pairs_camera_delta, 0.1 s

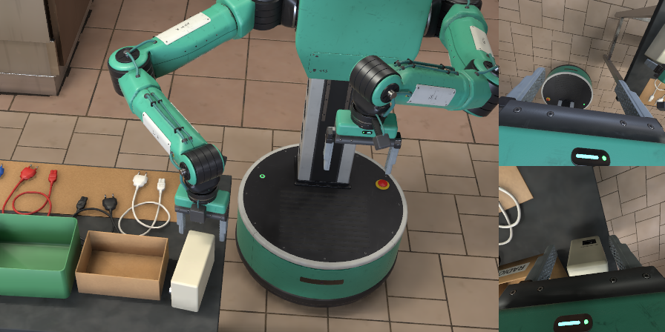R -105 146 1658, -4 72 70, 98 18 -12, 82. L 214 -2 1458, -5 72 70, -100 -7 0, 110. Camera 1336, 5 -72 -69

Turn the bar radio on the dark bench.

R: position x=+0 y=+13 z=-17 rotation rx=+0.0 ry=-0.1 rz=-0.1 | L: position x=+0 y=+0 z=+0 rotation rx=+0.0 ry=+0.0 rz=+0.1
